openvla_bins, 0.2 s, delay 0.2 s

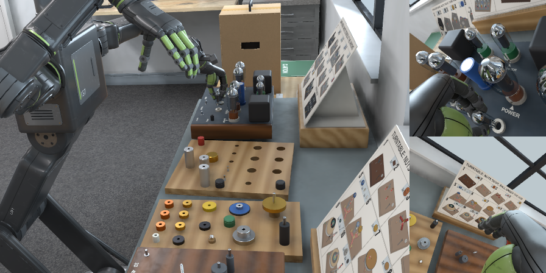R -74 -138 973, 7 90 42, 92 11 -38, 96, tips 15 -12 123, 21 106 124, 4 106 125, -13 107 122, -28 104 102. L 45 -150 1757, 8 90 42, -72 34 -60, 12, tips 15 -34 124, 24 -62 125, 7 -60 125, -10 -42 56, -22 -42 51. Base. Camera 735, -7 -90 -42

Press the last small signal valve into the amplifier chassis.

128 128 128 128 128 128 255 128 128 128 128 128 128 128 128 128 128 128 128 128 128 128 127 133 128 130 130 123 0 128 124 125 127 131 126 128 130 127 128 127 128 128 128 128 128 128 128
